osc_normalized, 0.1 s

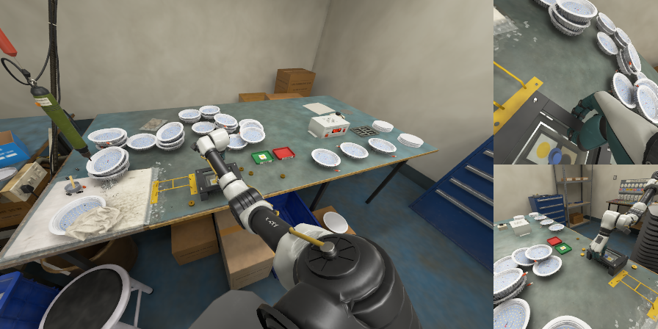R 620 -415 66, -19 9 -98, 89 -41 -21, 12, tips 15 32 123, 23 60 125, 7 59 124, -9 40 61, -21 40 55. Base. Head -45 38. Camera 91 -65 643, 51 -56 -66, -70 -71 5

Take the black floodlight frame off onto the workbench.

[-0.003, 0.002, 0.007, -0.048, -0.103, 0.000, 0.99, 0.000, 0.000, 0.000, 0.000, 0.000, 0.000, 0.000, 0.000, 0.000, 0.000, 0.000, -0.010, 0.000, 0.000, 0.000, 0.000, 0.000, 0.000, 0.000, 0.000]
